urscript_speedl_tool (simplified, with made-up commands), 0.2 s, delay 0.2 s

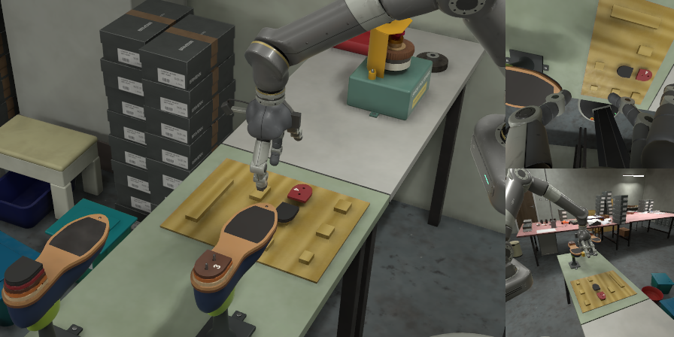R 51 1014 1447, 1 100 3, 32 -3 95, 66, tips 0 -46 176, 30 124 157, 0 44 178, -30 124 157. Base. Camera 1273, 1 57 82, 100 -2 0

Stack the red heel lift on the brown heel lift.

speedl(in_tool([0.076, 0.239, 0.099, 0.00, -0.01, 1.58]), a=5)
rq_move(142)
set_thumb([0.000, 0.000, 0.000])
set_index([0.000, 0.000, 0.000])
set_middle([0.000, 0.000, 0.000])
set_ring([0.000, 0.000, 0.000])
set_base([0.000, 0.000, 0.00])
